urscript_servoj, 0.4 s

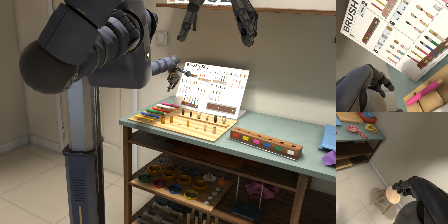R joints -49 80 105 116 98 -107 17, 315 -469 582, 0 0 -100, 100 0 0, 96, tips 15 -12 123, 21 106 124, 4 106 125, -13 107 122, -28 104 102. L joints -21 35 57 81 5 -67 15, 151 795 137, -35 14 -93, -35 -94 -1, 24, tips 15 -19 125, 15 -71 126, 6 -43 75, -10 -40 66, -21 -39 60. Torso joints 850. Base. Camera 282 -1073 643, -7 94 -33, 100 9 3
servoj([-0.8515, 1.3936, 1.8249, 2.0301, 1.7095, -1.8687, 0.3043]) # right
rq_move(0) # right
set_thumb([0.015, -0.012, 0.123]) # right
set_index([0.021, 0.106, 0.124]) # right
set_middle([0.004, 0.106, 0.125]) # right
set_ring([-0.013, 0.107, 0.122]) # right
set_little([-0.028, 0.104, 0.102]) # right
servoj([-0.3708, 0.6024, 0.9948, 1.4062, 0.0942, -1.1633, 0.2699]) # left
rq_move(192) # left
set_thumb([0.015, -0.019, 0.125]) # left
set_index([0.015, -0.071, 0.126]) # left
set_middle([0.006, -0.043, 0.075]) # left
set_ring([-0.010, -0.040, 0.066]) # left
set_little([-0.021, -0.039, 0.060]) # left
set_torso([0.850])
set_base([0.000, 0.000, 0.0000])

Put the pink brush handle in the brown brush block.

servoj([-0.2674, 0.6098, 0.8106, 1.1735, -0.0706, -0.9708, 0.3094]) # left
rq_move(232) # left
set_thumb([0.016, -0.032, 0.122]) # left
set_index([0.016, -0.058, 0.122]) # left
set_middle([0.006, -0.043, 0.073]) # left
set_ring([-0.010, -0.040, 0.065]) # left
set_little([-0.021, -0.039, 0.059]) # left
set_base([0.000, 0.000, -0.0004])
